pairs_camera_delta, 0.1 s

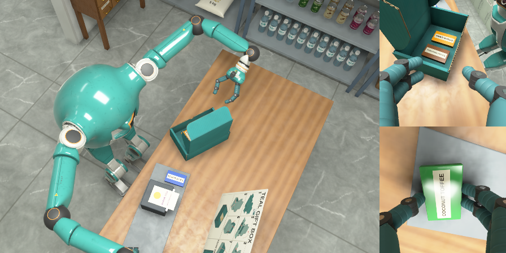R -227 560 1434, -1 45 90, 1 -90 45, 51, tips 0 -34 145, 12 34 146, -12 34 147. L 150 -143 1657, -55 79 26, -75 -61 27, 56, tips 0 37 146, 12 -36 147, -12 -36 147. Base. Camera 1572, 4 -44 -89

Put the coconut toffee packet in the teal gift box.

R: position x=+1 y=-9 z=-19 grip=-15 thumb thumb_x=+0 thumb_y=+8 thumb_z=-1 index index_x=+0 index_y=-7 index_z=-1 middle middle_x=+0 middle_y=-8 middle_z=-1 | L: position x=+0 y=+0 z=+0 grip=-1 thumb thumb_x=+0 thumb_y=+0 thumb_z=+0 index index_x=+0 index_y=+0 index_z=+0 middle middle_x=+0 middle_y=+0 middle_z=+0 | base forward=+0 left=+0 turn_left=+0.0
